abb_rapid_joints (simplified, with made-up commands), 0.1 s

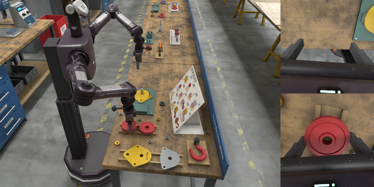R joints 105 77 -126 119 -69 -8 124, 359 -344 910, 0 0 -100, -10 99 0, 99. L joints 123 45 -128 110 -70 17 137, 459 228 1028, -1 0 -100, -23 -97 0, 110. Torso joints 789. Base. Camera 372 -1364 1920, 5 80 -60, 100 -7 -1
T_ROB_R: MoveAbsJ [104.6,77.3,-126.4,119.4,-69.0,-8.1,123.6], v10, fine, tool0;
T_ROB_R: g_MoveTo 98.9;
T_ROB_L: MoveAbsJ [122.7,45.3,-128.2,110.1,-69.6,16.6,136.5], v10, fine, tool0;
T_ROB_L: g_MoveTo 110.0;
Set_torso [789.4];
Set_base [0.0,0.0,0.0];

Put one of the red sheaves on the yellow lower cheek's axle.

T_ROB_R: MoveAbsJ [105.5,73.3,-123.9,121.7,-70.9,-6.7,125.1], v200, fine, tool0;
T_ROB_R: g_MoveTo 86.0;
T_ROB_L: MoveAbsJ [122.7,45.4,-128.3,110.0,-69.5,16.5,136.4], v10, fine, tool0;
Set_base [-0.1,-0.1,0.0];
